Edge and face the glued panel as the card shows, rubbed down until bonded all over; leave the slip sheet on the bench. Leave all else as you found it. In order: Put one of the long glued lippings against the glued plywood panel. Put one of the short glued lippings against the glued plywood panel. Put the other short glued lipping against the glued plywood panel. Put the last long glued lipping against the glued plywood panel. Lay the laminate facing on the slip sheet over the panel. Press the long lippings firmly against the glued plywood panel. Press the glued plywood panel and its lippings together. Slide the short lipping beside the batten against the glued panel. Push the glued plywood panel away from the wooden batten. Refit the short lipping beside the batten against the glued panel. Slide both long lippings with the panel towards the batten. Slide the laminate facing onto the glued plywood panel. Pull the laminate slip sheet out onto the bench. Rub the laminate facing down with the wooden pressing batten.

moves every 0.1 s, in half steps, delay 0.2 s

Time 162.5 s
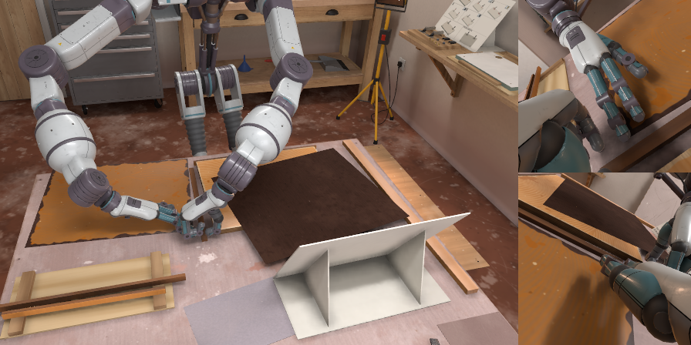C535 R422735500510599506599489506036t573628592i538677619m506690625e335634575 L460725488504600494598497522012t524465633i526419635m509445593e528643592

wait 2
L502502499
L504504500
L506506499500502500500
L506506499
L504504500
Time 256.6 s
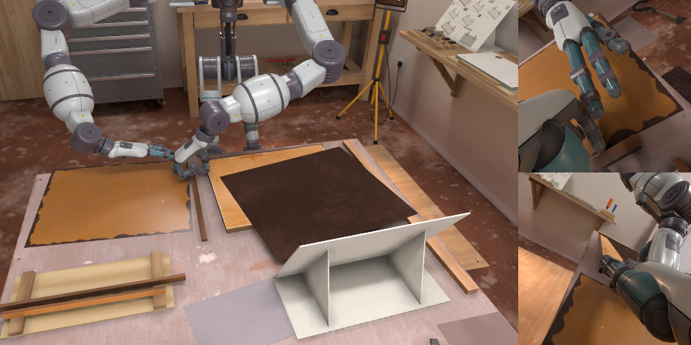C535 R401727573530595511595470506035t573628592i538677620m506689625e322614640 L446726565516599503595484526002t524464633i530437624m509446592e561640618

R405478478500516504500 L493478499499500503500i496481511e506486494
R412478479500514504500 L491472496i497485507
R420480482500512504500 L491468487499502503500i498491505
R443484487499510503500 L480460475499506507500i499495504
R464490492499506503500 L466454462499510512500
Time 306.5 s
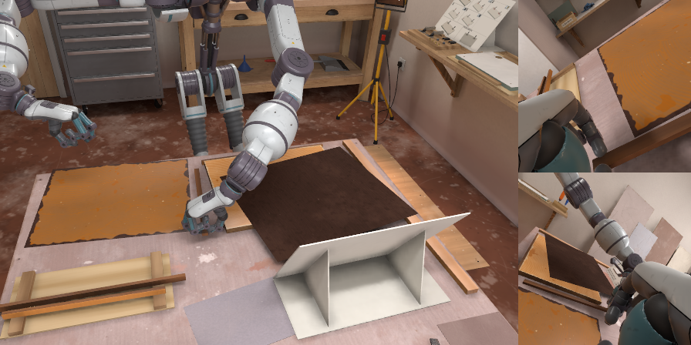C535 R372674531536593493593464491011t524536633i526581635m509554593e297592632 L463721487497600497597504525003t524460633i528428636m509444579e528638592

R516484480491500496500e502490487
R518486479490500494500e502488487
R520486478488500495500e503490485
R523482474488500495500e504490486 Le506500499
R524482473488502495500e505490484
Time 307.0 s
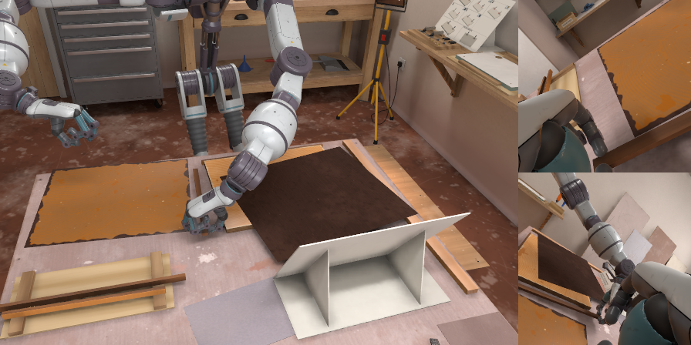C535 R378669525540590484591459495011t524536633i526581635m509554593e297590628 L463721487497600497597504525003t525459633i528428636m509444578e527638592

R526484472488502495500e505492484
R530478471486502494500e504490482
R531480470486502494500e505488479 Le492494502
R530484468486502494500e507490476
R531490470486502494500e507494478
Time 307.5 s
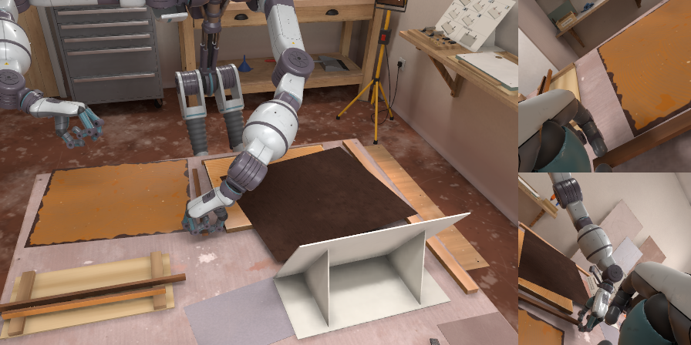C535 R386663516544586473589454499011t524536633i526581635m509554593e299586623 L463720486497600497597504525003t525460633i528428636m509444578e527637592

R536480465486504494500e506492481
R536484465486506494500e510492472
R535492468486506496500e510496472
R536490465486506496500e509498475
R538488464486506494500e509496475
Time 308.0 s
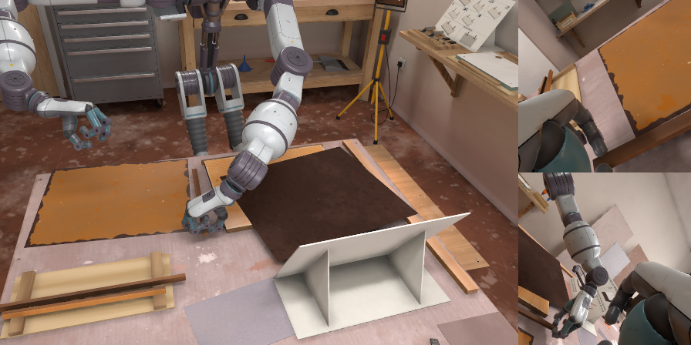C535 R394661508547580462586450501011t524536633i526581635m509554593e301585616 L463722487497600498597504525003t525460634i528428636m509444578e528639592

R537498467486506496500e509502475
R537498467487508498500e511504474
R535500468489510497500e511504474
R537506471492510498500e510508476
R535508472490510498500e512512476
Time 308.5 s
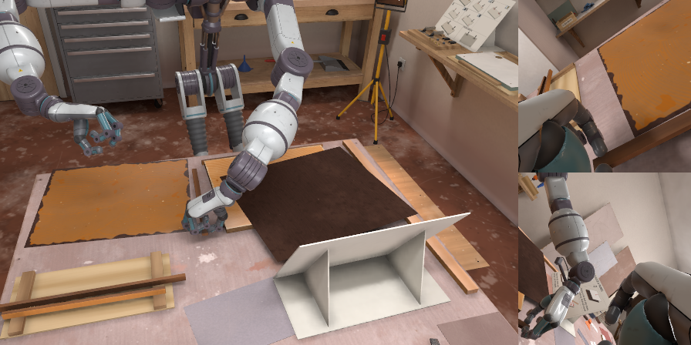C535 R404659498547573450585447502011t524536633i526581635m509554593e304586608 L463721487497600497597504525003t525460634i528428636m509444578e528638592

R533514473491510500500e512516476
R532518474494510501500e511516474
R529522478496510502500e512516476 Le500500500
R529528482496512502500e512520480
R527536488499512503500
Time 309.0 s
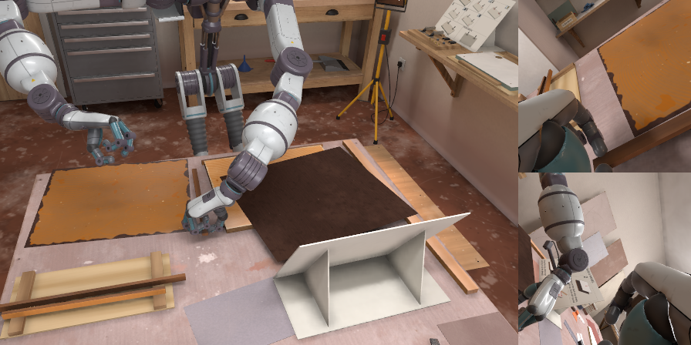C535 R413662490542569442584446497011t524536633i526581635m509554593e307590601 L463721487497600497597504525003t525460634i528428636m509444578e527637592

R525530487500510504500
R521542493503510505500
R520548499504510507500e509530486 Le500500500
R517548502506510508500
R516558505511512508500
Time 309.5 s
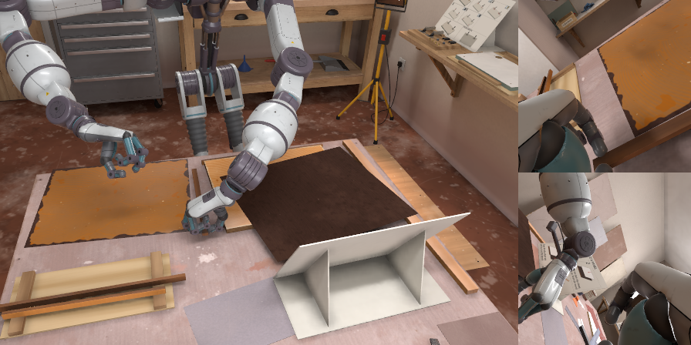C535 R420672487534571439585449489011t524536633i526581635m509554593e310596596 L463721487497600497597504525003t525460634i528428636m509444578e528638592

R517570507518516508500
R510564506528520506500
R504552503541526501500e510548497
R497540499552534495500e510548497
R492524498558540490500e512542496
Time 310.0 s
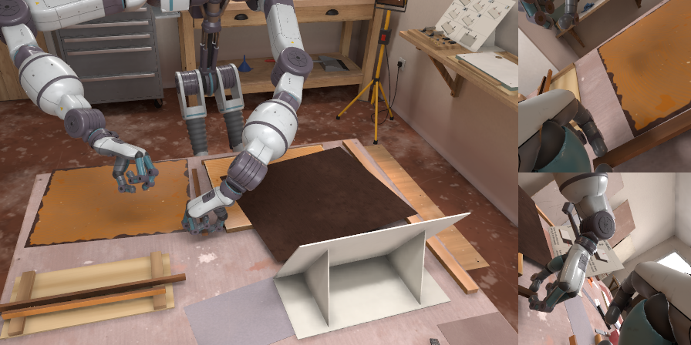C535 R423687488522583448585458468011t524536633i526581635m509554593e313607594 L463721487497600497597504525003t525460634i528428636m509444578e528638592

R488512495557542488500e510536497
R486500494553540490500e512532493
R483504498553534492500e514534492
R479500500546526498500e514534492
R473502505542512502500e517538493
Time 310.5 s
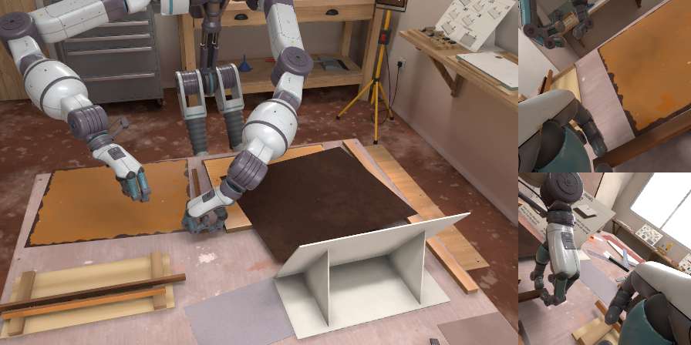C535 R420693490519598491562481424011t524536633i526581635m509554593e316617593 L463721487497600497597504525003t525460634i528428636m509444578e528638592

R470512516537496505500e518542495
R470508520530482505500e518542495
R474510523522472502500e520542494
R477506521514466497500e518538495
R481502519509462495500e517532498
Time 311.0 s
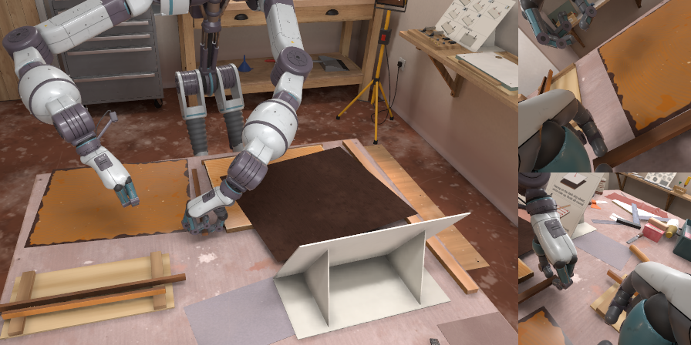C535 R412694494516596524563509423011t524536633i526581635m509554593e320628592 L463721487497600497597504525003t525460634i528428636m509444578e528638592

R484504522507462492500e519532497
R486498521505464488500e517530498
R486498521503464485500e517530498
R488498520500464482500e515528499
R490494519499466480500e515526499
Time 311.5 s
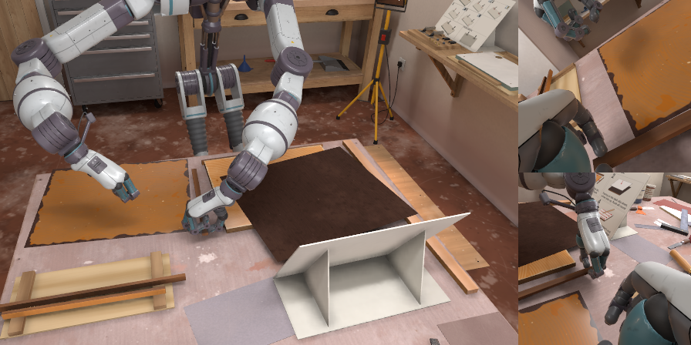C535 R407694501514592536585508448011t524536633i526581635m509554593e324636592 L463721487497600497597504525003t525460634i528428636m509444578e528638592

R490492519498468479500
R491492521497470477500
R491492521496470475500
R492490520497472472500
R492490520496474471500
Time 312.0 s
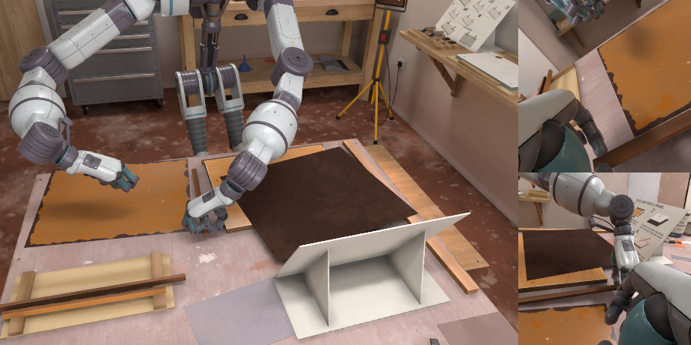C535 R404692507521590538596488476011t524536633i526581635m509554593e327643592 L463721487497600497597504525003t525460634i528428636m509444578e528638592

R491490521494476472500
R490490524494478472500
R488488524494482472500
R488488524496484471500
R488490524496484471500
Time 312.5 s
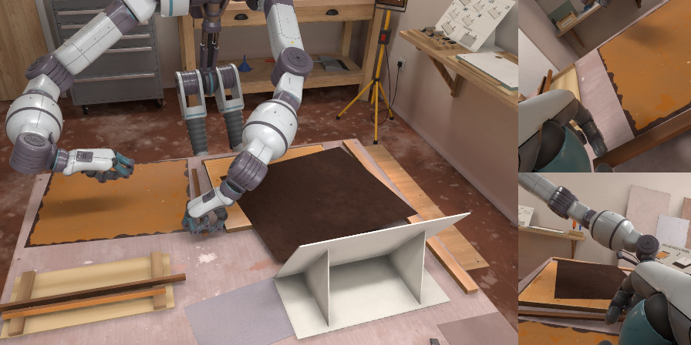C535 R402688513537584539592461498011t524536633i526581635m509554593e330649595 L463721487497600497597504525003t525460634i528428636m509444578e528638592

R487490523495486473500
R486490521494488476500
R486492521495490478500
R487494518496490480500
R490492515497492481500
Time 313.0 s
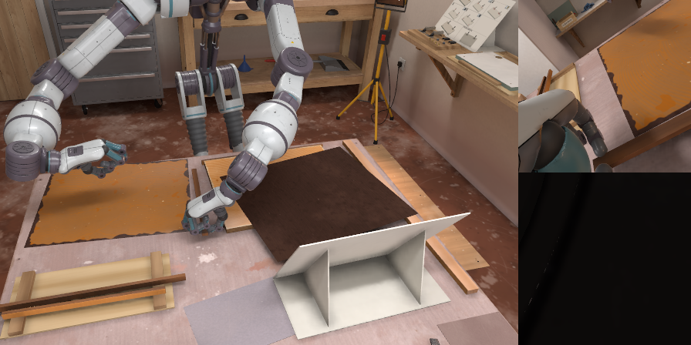C535 R399685520554574540577437513011t524536633i526581635m509554593e331654598 L463721487497600497597504525003t525460634i528428636m509444578e528638592

R492494511497494486500
R493498508497496490500
R495498507499498494500
hold
hold
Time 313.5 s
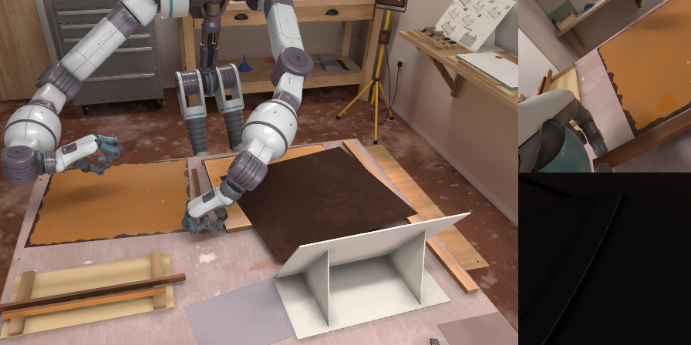C535 R397683523561568540568429519011t524536633i526581635m509554593e332657600 L463721487497600497597504525003t525460634i528428636m509444578e528638592

hold
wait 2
Rt500499501i499501502
Rt501494508i498509510
Rt501479518i496526519
Rt500463518i496536516
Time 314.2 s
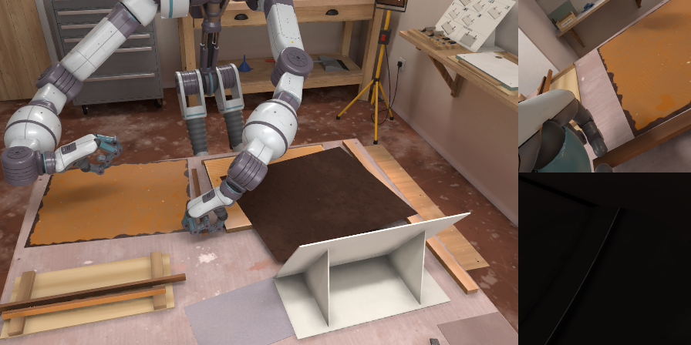C535 R397683523561568541568429518014t524534635i525583639m509554593e332657600 L463721487497600497597504525003t525460634i528428636m509444578e528638592

Rt498462511i498536506
Rt499472502i500520500
Rt498486498i501511498
Ri500504499
hold
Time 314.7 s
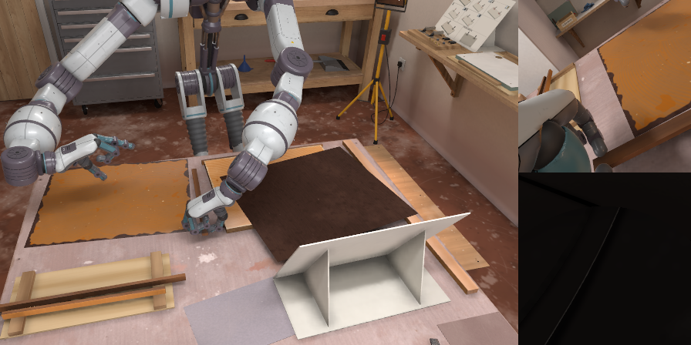C535 R397683523561568541568429518083t523488652i522628653m509554593e332657600 L463721487497600497597504525003t525460634i528428636m509444578e528638592

hold
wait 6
Rt499502501i500499500
R503500501t499509501i500496501 L500496500
R507502501t500513501i500493502 L501492502497500499500
R513506500t500514501i500491502 L501486502495500498500
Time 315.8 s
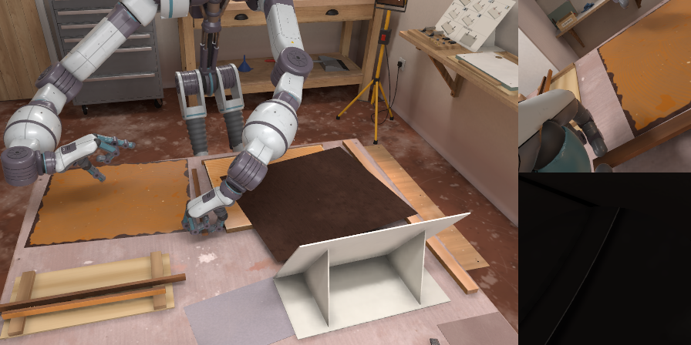C535 R397683523561568541568429518081t521489653i522628653m509554593e332657600 L463721487497600497597504525003t525460634i528428636m509444578e528638592

R521508500t500511500i500490501 L502482504495500498500
R526512502t500511500i500490500 L499478503493500499500
R529514503t500511500i500490500 L500478504493500499500
R529514503t500511500i500490500 L498478505493500499500
R529512503t500511500i500489500 L500478504493500499500
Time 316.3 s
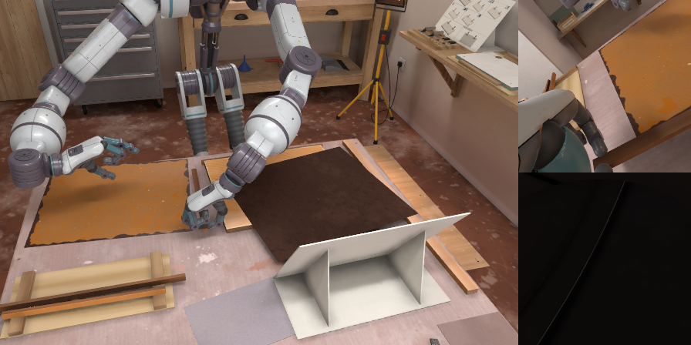C535 R403686523561568541568429519051t522511653i522611655m509554593e335660600 L463715488499600491597504525003t525460634i528428636m509444578e537637593

R530512502t500510500i500490500 L498478505493500499500
R530512502t500509500i500490500 L500478504493500499500t503490496i501511494
R529512503t500508500i500490500 L499478503493500499500
R529514503t500508500i501489500e510508497 L500478504494500501500
R530514500t500509500i501489500e511508494 L500480504493500504500
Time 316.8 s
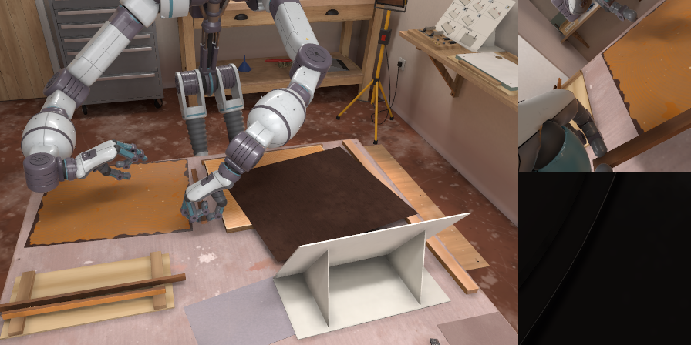C535 R411689524561568541568429519031t521524653i522596655m509554593e338663600 L463710488500599484597504525003t525460634i527428636m509444578e544635595

R530512500t500500499i500497500e513510495 L501486502493502508500e523502508
R530514502t501510498i501488498m500500498e512512498 L503494501494504514500
R530514502500500500500t500499500i500497500m499500500 L503496501494504519500
R529514503t500502501i500497500m500500501 L504502503496504522500
R529512503t500501500i500498500m500500501 L503502501496504522500
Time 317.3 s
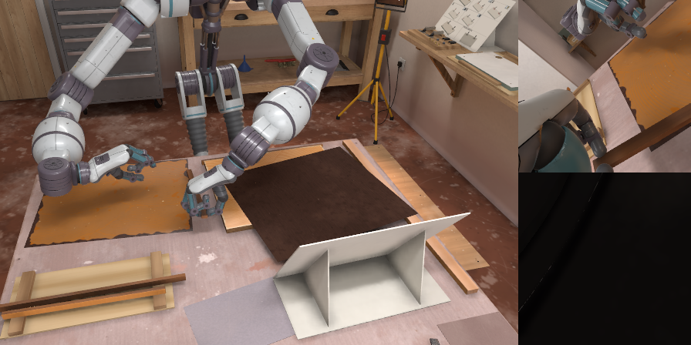C535 R420693525560568541568429519015t522532653i523583654m508554592e341666599 L462707489488597478596517521003t526460634i527428636m509444578e550638598

R530512502t501513497i502486496m500500497 L503500501495504521500
R530512502t500501500i500500501m500501500 L502500499493506522500
R529512503i499504501m500500501 L502502499494506523500
R529514503 L501504502496504522500
R530514502 L501502502495504521500
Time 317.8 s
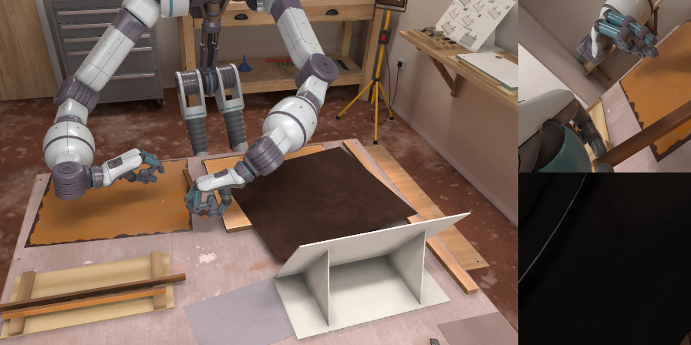C535 R427696525560568541568429519011t522536653i523580655m508555592e345669599 L462706489469592475592536516003t526460634i527428636m509444578e549649604

R530512502i500501500 L503500501493504522500
R529512503 L503502501494506523500
R529514503 L504504498496506522500
R530514500 L502502499495504521500
R530512500e512506493 L500502500495504521500e479512502
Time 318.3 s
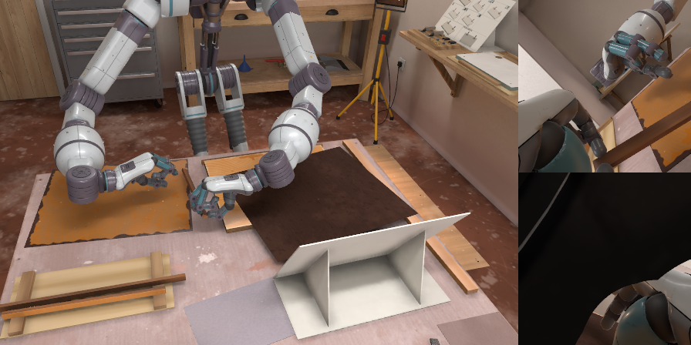C535 R435700526560568541568429519015t522533653i523583655m508554593e350673598 L462706489450582473583554510003t526460634i527428636m509444578e544657607

R526510502 L502504499495504521500e482504496
R522510502 L502502499494504519500e482496492
R514508501 L500502500497504515500t500489495i502510494
R509502500 L500498500498502510500
R503502501 Le500496496
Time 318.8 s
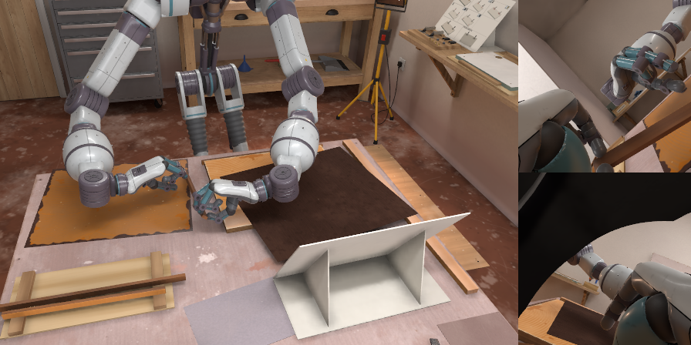C535 R442702526561568541568429519015t522533653i523583655m508554593e353674597 L462706489434570471572569503003t526460634i527428636m509444578e538658606

hold
R500500500
L500502500
hold
hold
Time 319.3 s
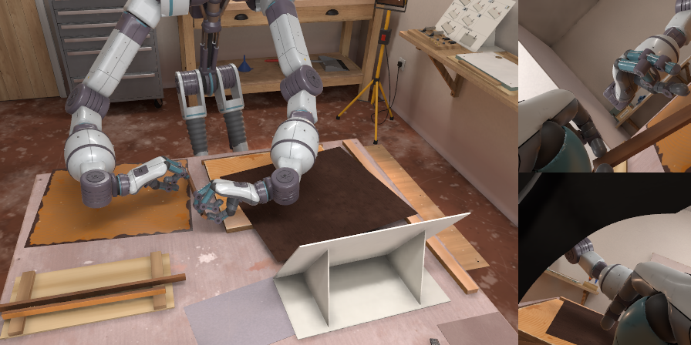C535 R442703526561568541568429519015t522533653i523583655m508554593e354675597 L462706489434569471571570504003t526460634i527428636m509444578e538658606

R501504502501498497500t500501500
R503508505501496497500t500505499i500495499m500500499
R507516510503494496500t500501500i500499500m500501500
R508522511503494496500t500503499i500497499m500500499
R510524515502494495500t500508498i501492498m500500497
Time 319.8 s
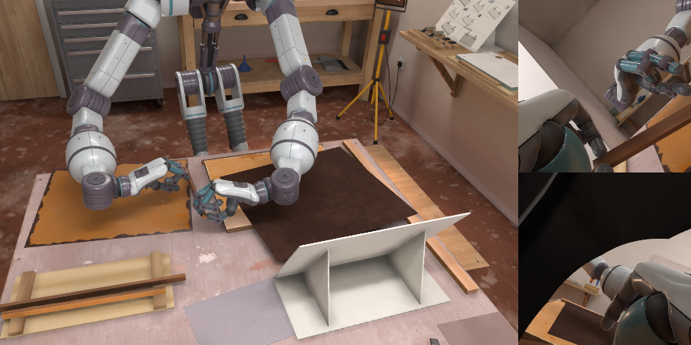C535 R443705528561566544565427520011t522536653i523581654m509555593e355676597 L462706489434569471571570504003t526460634i527428636m509444578e538658606

R509522513502494495500t500499500i500499500m500499500
R508520511503494496500t500504499i500496499m500500499
R508516507t501508498i501493498m500500496
R509512504500498500500t500498501i500502501m500500501
R510508502t499494502i499506502m500500503
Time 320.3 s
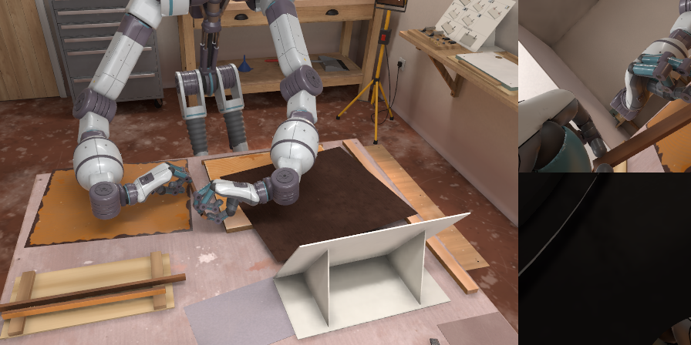C535 R445710531561563547562424521003t522541651i524574653m509554590e360679597 L462706489434569471571570504003t526460634i527428636m509444578e538658606

R510508502m500500503
R510508502t500496501m500501501
R510508502
R509508500i500501500m500500501
R507508501
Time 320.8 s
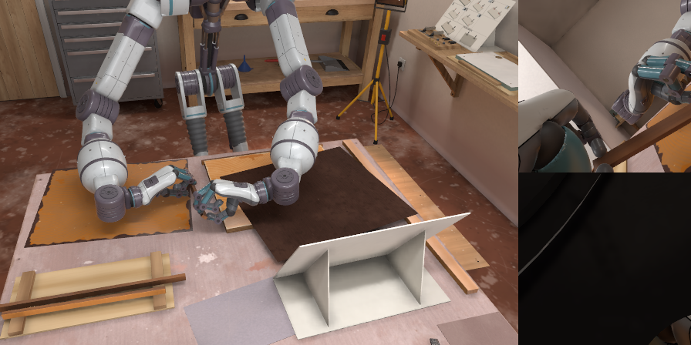C535 R448712531561563547562424522011t521535653i523580655m509555592e362680597 L462706489434569471571570504003t526460634i527428636m509444578e538658606

R508508502
R507506501
R504504500
R502502499
hold
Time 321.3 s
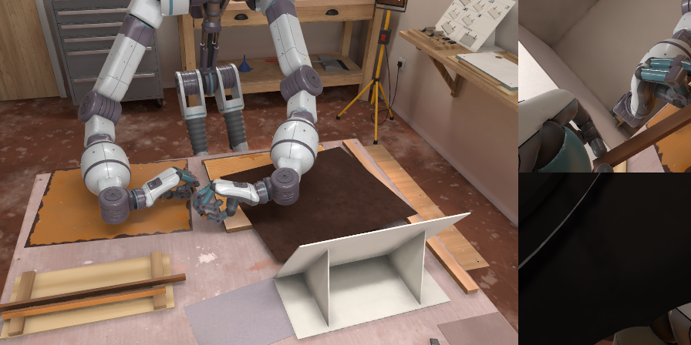C535 R450714531561563547562424522012t521535653i523581655m509554593e363680597 L462706489434569471571570504003t526460634i527428636m509444578e538658606

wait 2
R500498500t500504500i500497500
R501496502t500505500i500496500
R501496502t500505500i500495500
R501496502t500505500i501495500
Rt500504500i501495500
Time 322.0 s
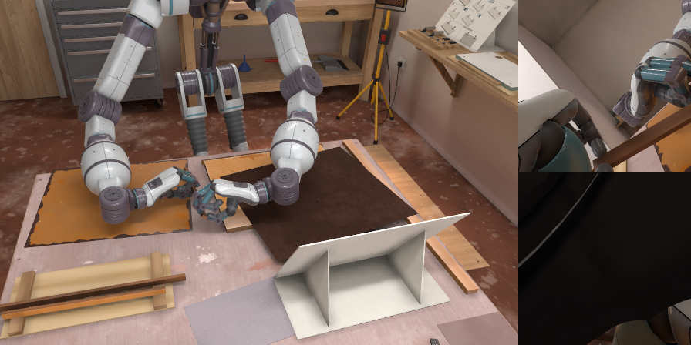C535 R450713532561564547562424522006t522540653i523577655m509554593e363680597 L462706489434569471571570504003t526460634i527428636m509444578e538658606

R500496500t500504500i501495500 Lt499489495
Rt499505500i500495500
Rt500505500i500495500
Rt500501500i500499500
Rt501504498i501495498m500500499
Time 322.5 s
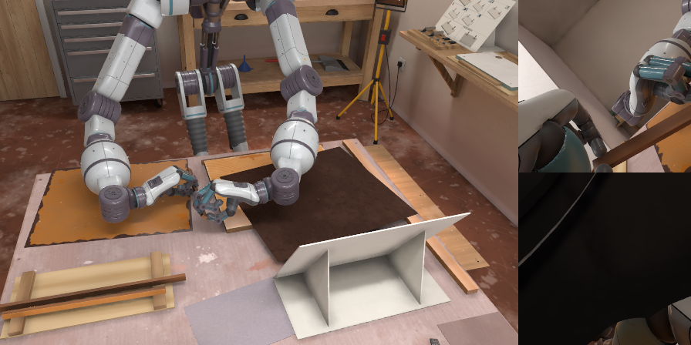C535 R450713532561564547562424522000t521545654i524571655m509554593e363680597 L462706489434569471571570504003t525460634i527428636m509444578e538658606

Rt501509496i502491496m500499496
Rt501512496i502488496
Rm500500496
Ri501490497m500500496
Rt501508498i501492498
Rt500503499i500497499m500499501
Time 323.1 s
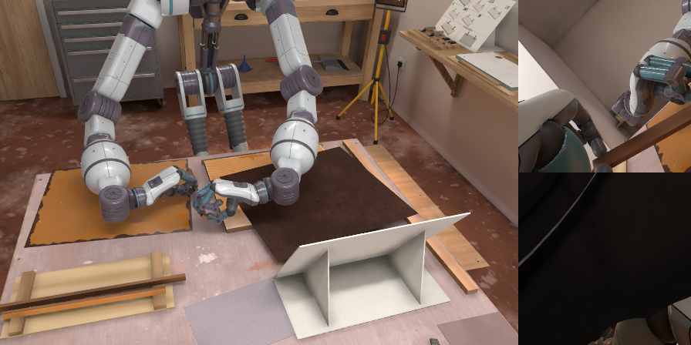C535 R450713532561563547562424522000t521546653i524569655m509554588e363680597 L462706489434569471571570504003t525460634i527428636m509444578e538658606

Rt500499500i501500500m500500503
Ri500501500
Rt500499500
Rt500499500i499501500
Rt500497499i499503499
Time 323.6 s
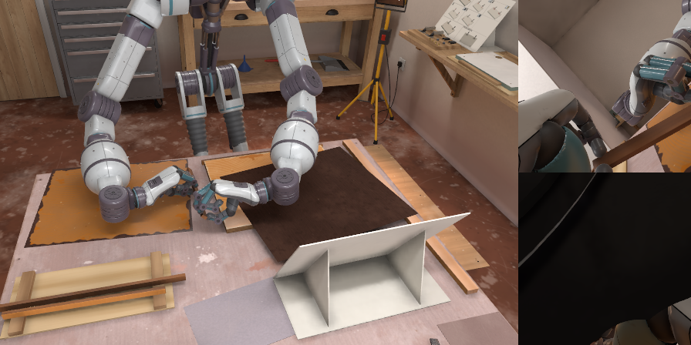C535 R450713532561564547562424522000t521544653i524571655m509554589e363680597 L462706489434569471571570504003t525460634i527428636m509444578e538658606

Rt501496500i500505499
Rt500497500
Rm500500501
Rt500499500m500500502
Rm500500503
hold
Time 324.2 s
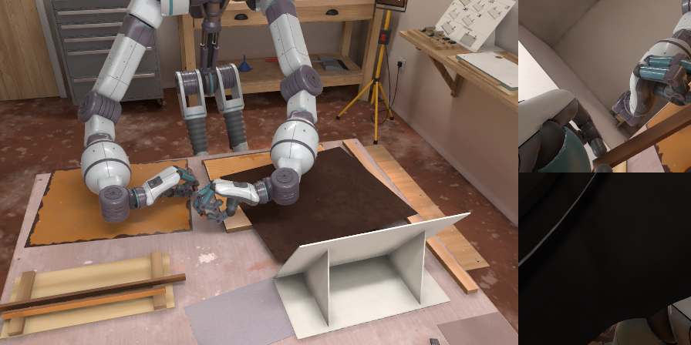C535 R450713532561564547562424522004t521540653i524576654m509554590e363680597 L462706489434569471571570504003t525460634i527428636m509444578e538658606

R503502501i499501501m500501501
R503504501
R503506501
R502504499
R502502499
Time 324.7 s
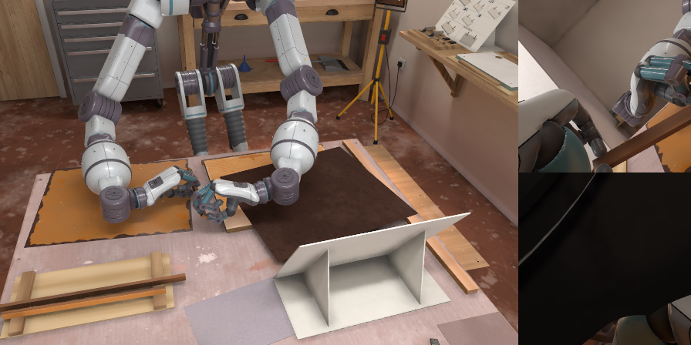C535 R451713532561564547562424522006t522540653i523578655m509555592e363681597 L462706489434569471571570504003t525460634i527428636m509444578e538658606

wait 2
Rt500502501i501495500
Rt500504501i501494500
Rt500504500i501493500
Rt500506500i501494500
Rt500506500i500499500
